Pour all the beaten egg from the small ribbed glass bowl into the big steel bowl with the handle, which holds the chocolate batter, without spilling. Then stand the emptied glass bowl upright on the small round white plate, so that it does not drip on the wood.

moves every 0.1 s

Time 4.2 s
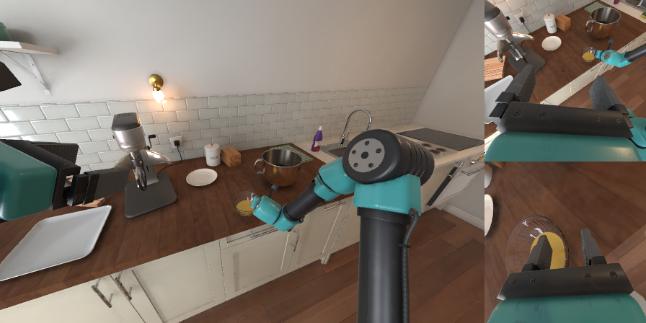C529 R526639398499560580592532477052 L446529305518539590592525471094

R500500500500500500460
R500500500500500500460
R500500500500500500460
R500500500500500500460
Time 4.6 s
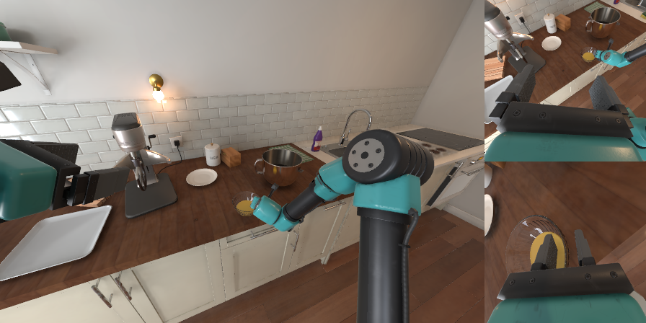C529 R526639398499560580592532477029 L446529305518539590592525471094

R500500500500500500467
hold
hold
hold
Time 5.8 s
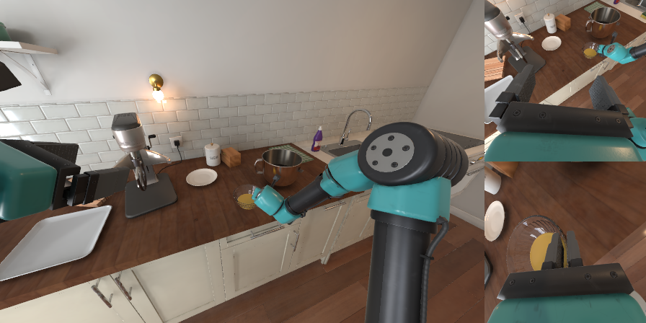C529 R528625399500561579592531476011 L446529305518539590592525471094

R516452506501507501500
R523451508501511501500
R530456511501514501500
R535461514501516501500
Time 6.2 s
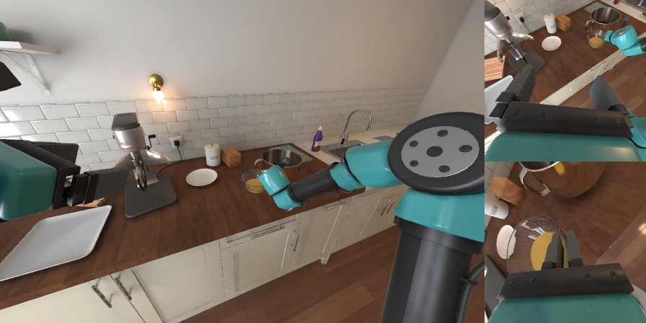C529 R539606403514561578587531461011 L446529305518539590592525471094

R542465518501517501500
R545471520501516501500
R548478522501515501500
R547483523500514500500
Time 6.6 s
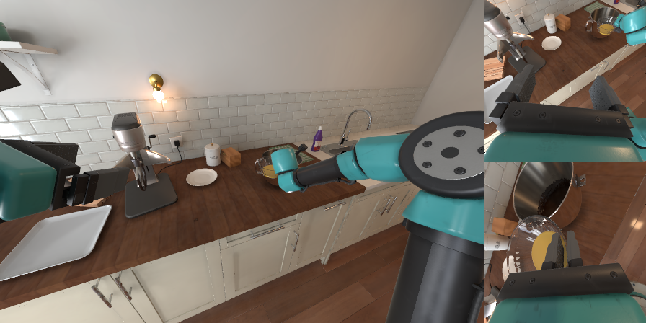C529 R558595412531561573575532442011 L446529305518539590592525471094

R549486525500512500500
R548489525501510500500
R548492525501508500500
R548494526501507500500
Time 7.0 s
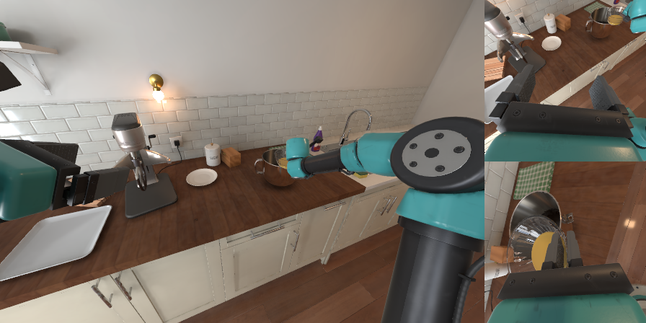C529 R579591423541561568566531432011 L446529305518539590592525471094

R548495527501505500500
R545496526501503500500
R539498522501502501500
R533499518501502500500
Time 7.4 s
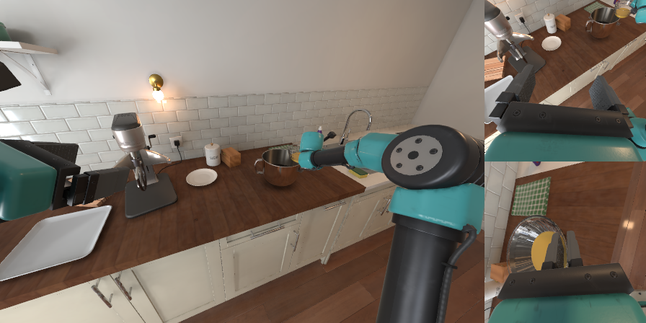C529 R597589433544561566563532429011 L446529305518539590592525471094

R522500513501501500500
R514500509
R507499504
hold
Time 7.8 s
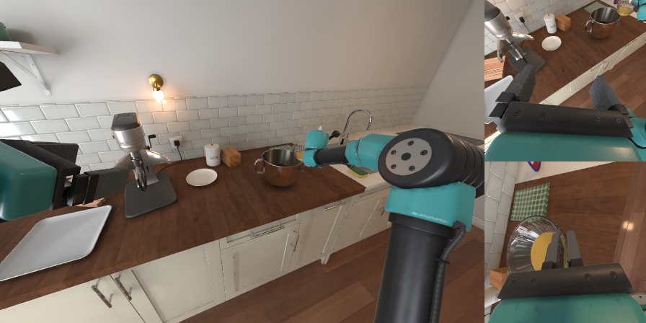C529 R602589436544561566563531429010 L446529305518539590592525471094

hold
hold
R499497501499500498500
R497494502497500495500
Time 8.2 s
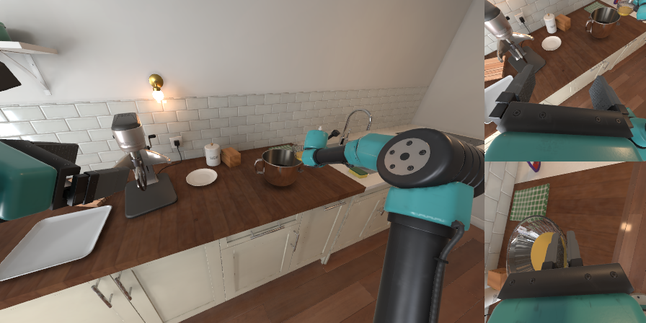C529 R602589436546561565564528428011 L446529305518539590592525471094

R494489504494500491500
R493485506492500488500
R490485507490500486500
R490485508490500485500
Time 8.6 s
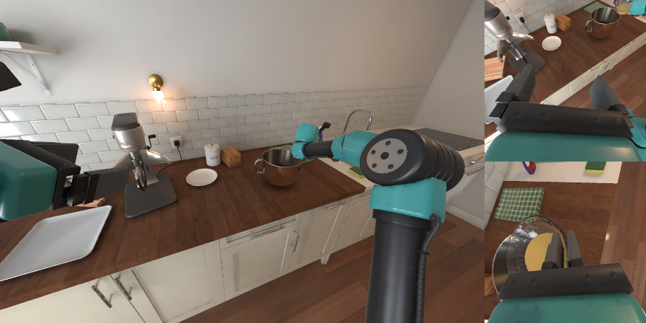C529 R599584438556560558567509426011 L446529305518539590592525471094

R490486508491500486500
R491488507491500487500
R492490506491500488500
R493490506492500488500
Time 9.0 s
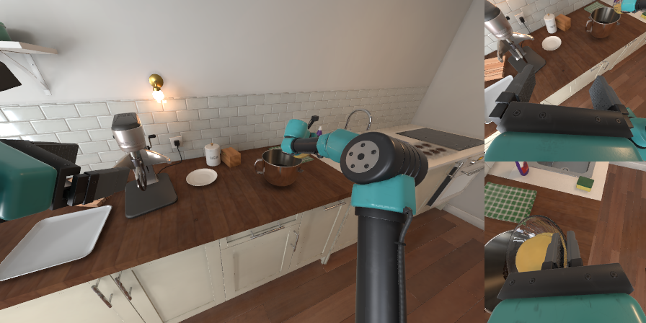C529 R595579442569555548566481427011 L446529305518539590592525471094

R493491505493500489500
R493492505493499489500
R493493505493499489500
R493493506493500489500
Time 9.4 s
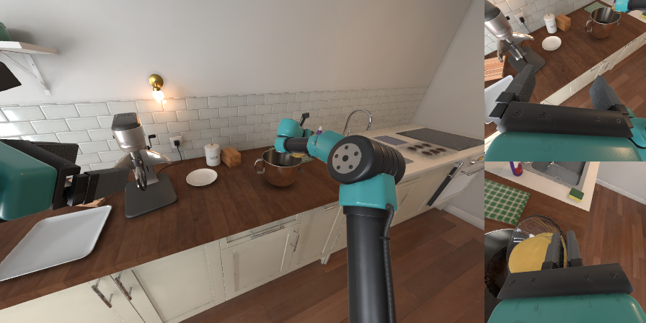C529 R592575444577547543562461431010 L446529305518539590592525471094

R492494507493500489500
R491493507492499489500
R490494507492499488500
R490494507493500488500
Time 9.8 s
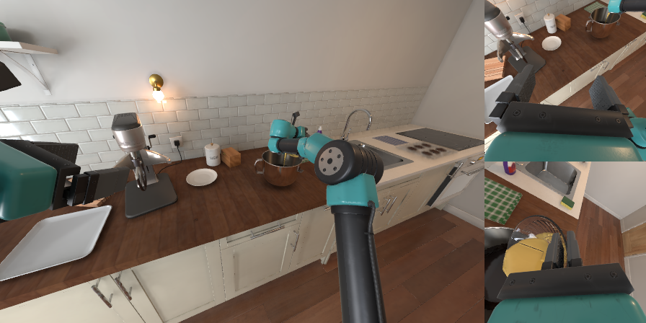C529 R588573447584538538554443438010 L446529305518539590592525471094

R490495508493500489500
R489495508493499489500
R488495509492499489500
R487494510492500488500
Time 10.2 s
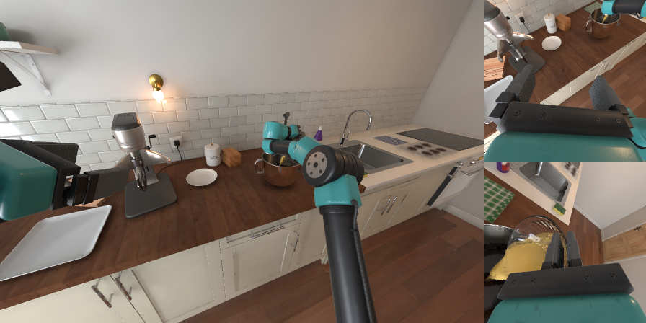C529 R583571451590528535543427446010 L446529305518539590592525471094

R485492510492500487500
R483492511491499486500
R481492513491499486500
R481493514491499485500
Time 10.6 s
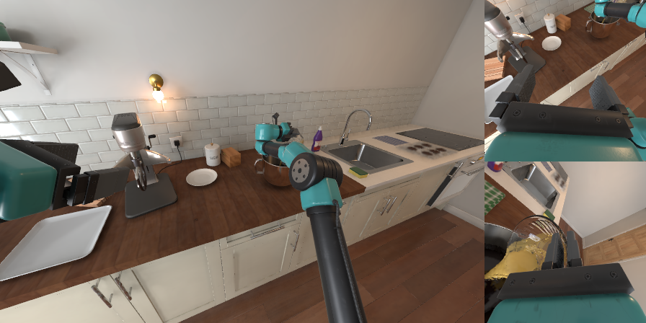C529 R576567456594513533527413458010 L446529305518539590592525471094

R480495514490500485500
R481497513491500486500
R483498512492499487500
R486498509493499489500
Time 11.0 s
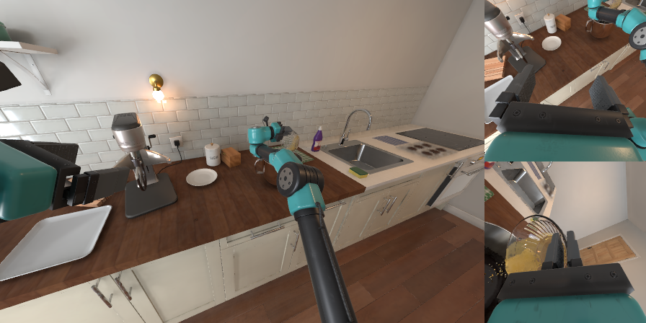C529 R568566461594499533509405470010 L446529305518539590592525471094

R489499507495500491500
R492499505497500493500
R494500505497500495500
R495500504497500495500
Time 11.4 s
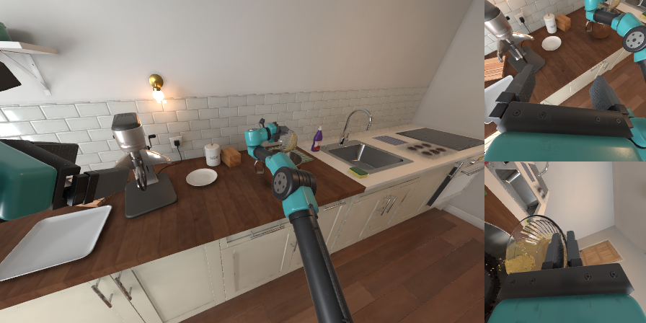C529 R565566464594492533500403476010 L446529305518539590592525471094

R494501504497499495500
R495499502497499496500
R496500503497500496500
R496501503498500496500
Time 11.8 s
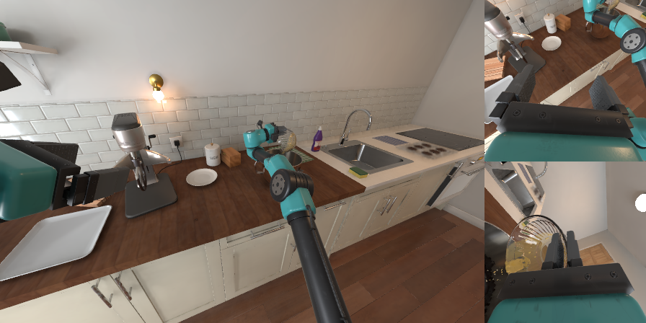C529 R563566465593488534494402480010 L446529305518539590592525471094

R496501503498500496500
R496499502497500496500
R496500503497500496500
R496500503498500496500
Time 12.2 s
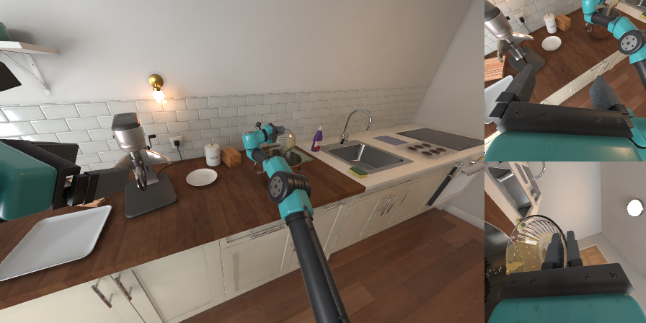C529 R561566466592484535489402483010 L446529305518539590592525471094

R497501502499500497500
R498500501499500498500
hold
hold
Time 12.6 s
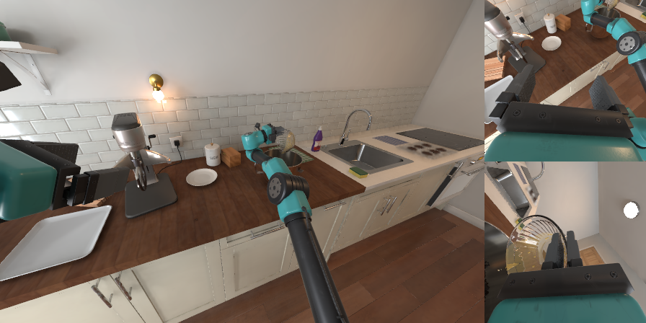C529 R560567467592482535487402484010 L446529305518539590592525471094

hold
hold
hold
hold
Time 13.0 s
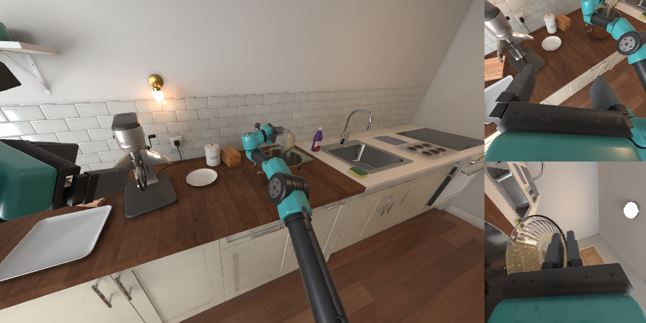C529 R560567467592482535487402484010 L446529305518539590592525471094

hold
hold
hold
hold
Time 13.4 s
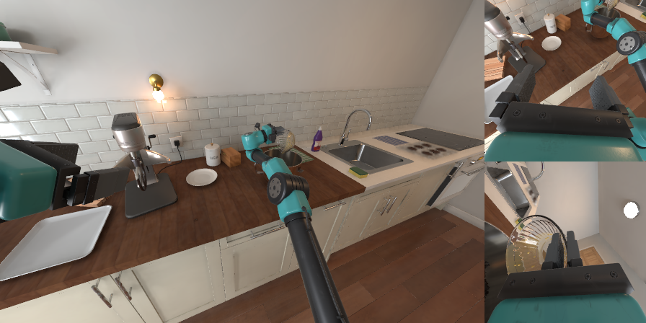C529 R560567467592482535487402484010 L446529305518539590592525471094

R503499498501500502500
R506498496503500505500
R511497493506500508500
R514498491508500511500
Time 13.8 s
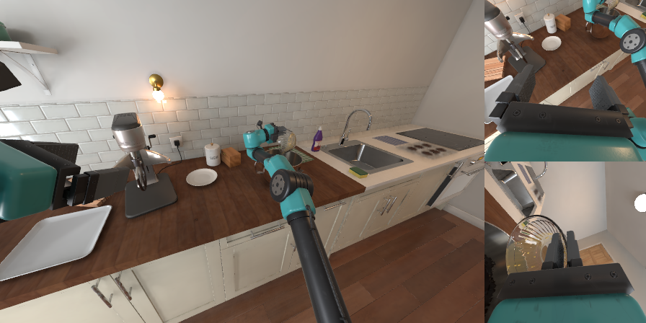C529 R564566464593489534497403478010 L446529305518539590592525471094

R518498488509501514500
R518500488510501515500
R518501488510500516500
R518503488510500516500
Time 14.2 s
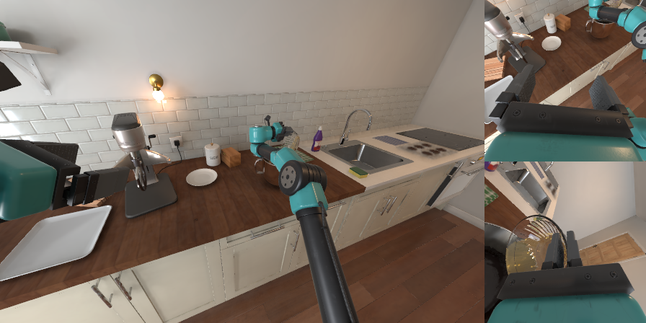C529 R571567459594506533519409463010 L446529305518539590592525471094

R518504487510501515500
R517506487510501515500
R512507488511501516500
R505508490511500516500
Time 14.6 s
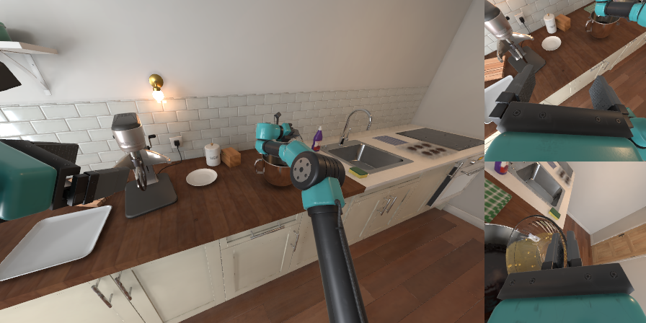C529 R577570454591523534538423449010 L446529305518539590592525471094

R492508492510500515500
R480506493510501515500
R467507495510500515500
R459506496511500515500
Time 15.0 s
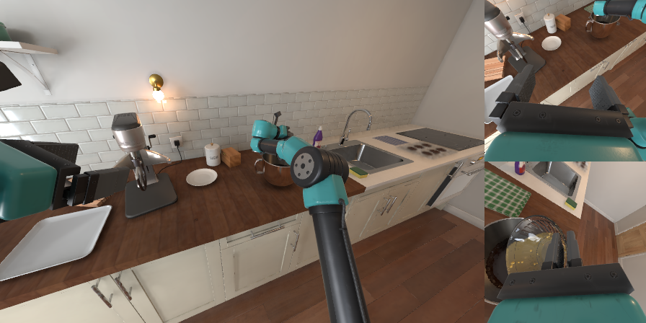C529 R567573451584537539554443438010 L446529305518539590592525471094

R452506498511499516500
R449508500509498515500
R445508501509498515500
R445509502509498514500
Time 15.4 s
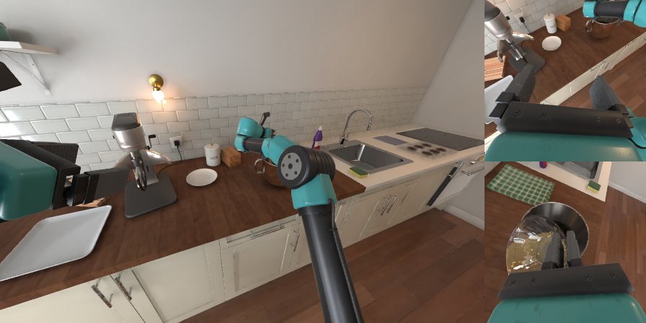C529 R544577451574549547566466433010 L446529305518539590592525471094

R446509503509497513500
R446509504509496513500
R445510505509495514500
R445513506508494514500
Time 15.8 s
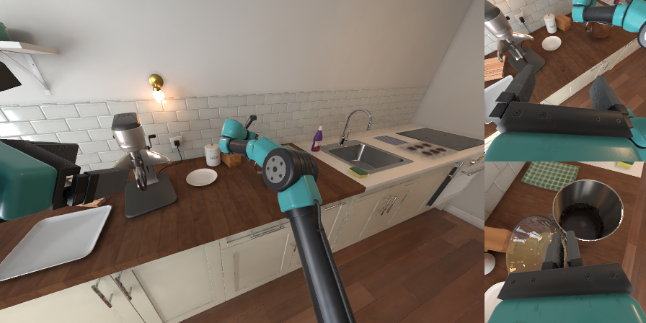C529 R520581453560556558574489434010 L446529305518539590592525471094

R447514507507494514500
R447515508507493514500
R448516508507492514500
R447518509507491514500
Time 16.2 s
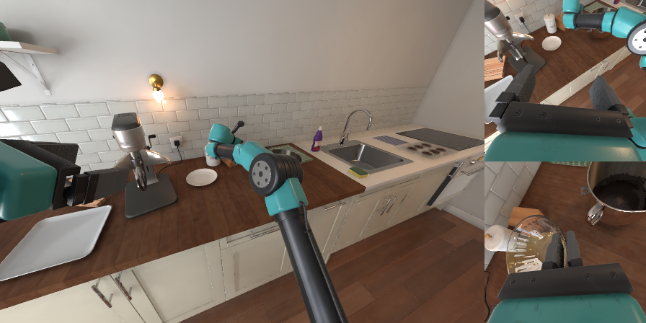C529 R497589456541560569581512442010 L446529305518539590592525471094

R448520510506491514500
R449521511505490513500
R449521512504488511500
R450522513502487507500
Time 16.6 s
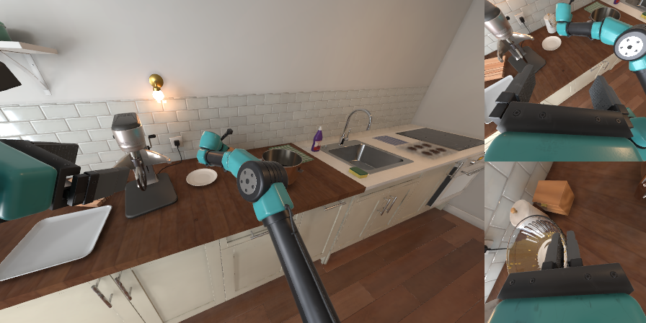C529 R475598461519561577585529456010 L446529305518539590592525471094

R454525513501486503500
R455529514501485501500
R464534512501486501500
R472540510500488500500
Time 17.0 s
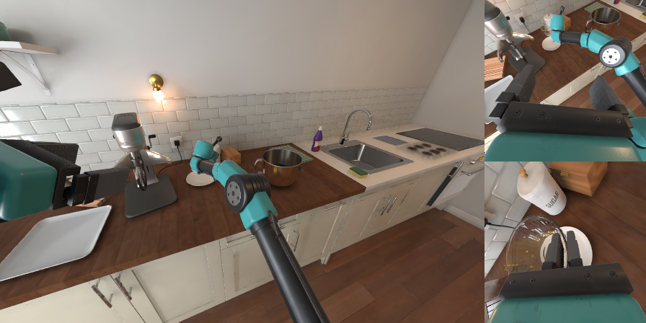C529 R457612466502561579592531474010 L446529305518539590592525471094

R484539507500492500500
R492535504500495500500
R498523502
R500517501
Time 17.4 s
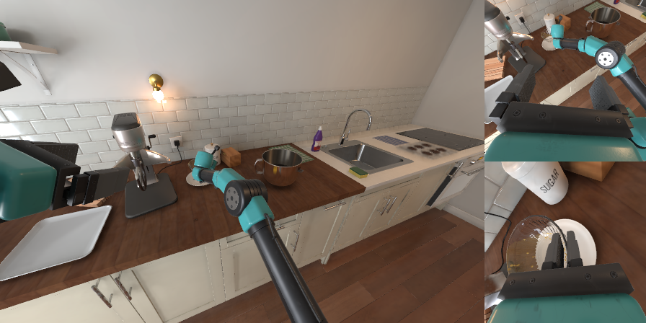C529 R454625468497561579593530480010 L446529305518539590592525471094

R500506500500499501500
R500502500
hold
R500500500
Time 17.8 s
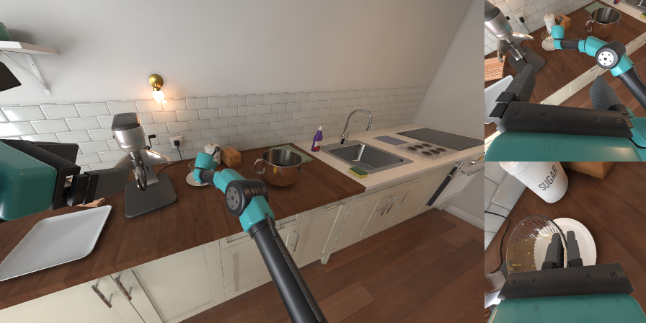C529 R454626468496561579593531481010 L446529305518539590592525471094

R500500500501500501500
R500503500
R500507501
R500512501500500501500
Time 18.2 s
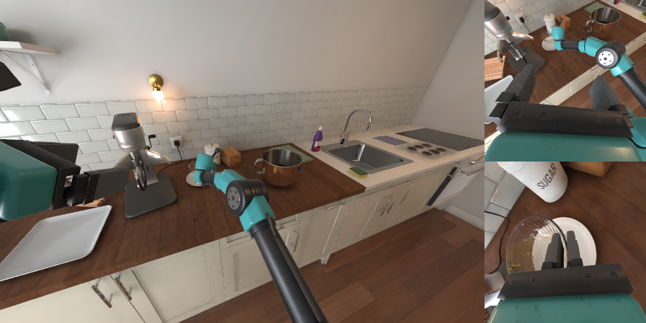C529 R454628468496560580593531481010 L446529305518539590592525471094

R500516501
R500516500
R500515500
R500511500
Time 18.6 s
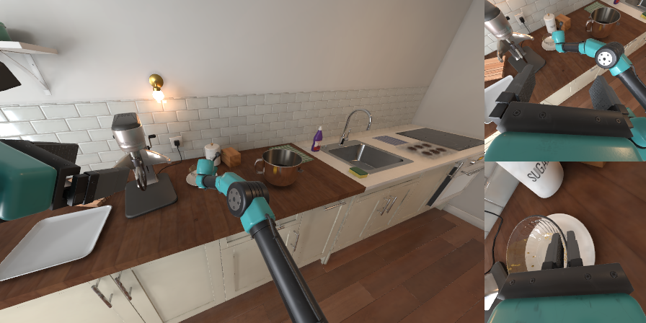C529 R454635468496560580593532481010 L446529305518539590592525471094

R500509500
R500505500
R500503500
R499502500
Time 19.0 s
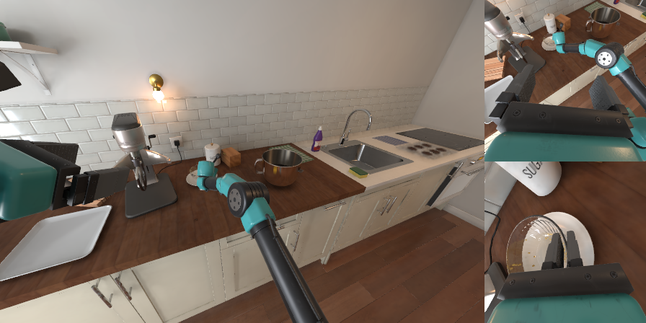C529 R454637468495560580593532481010 L446529305518539590592525471094

hold
hold
R499502500500500499537
hold
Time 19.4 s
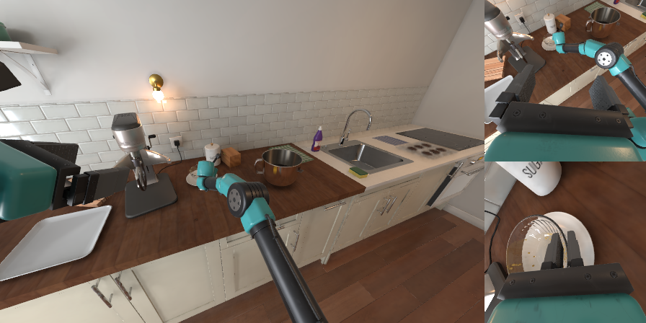C529 R454637468496561579593531481016 L446529305518539590592525471094

hold
hold
hold
hold
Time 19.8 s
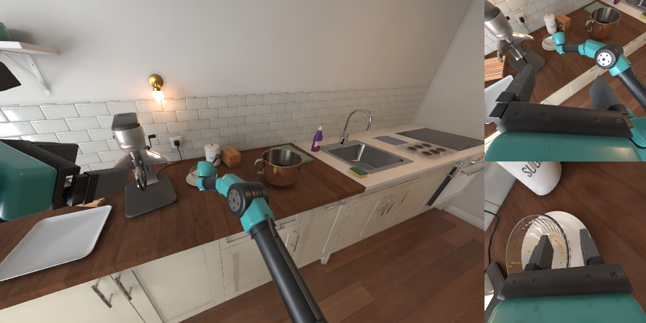C529 R454638468496560580593531481047 L446529305518539590592525471094

hold
hold
R501498499
R502494497
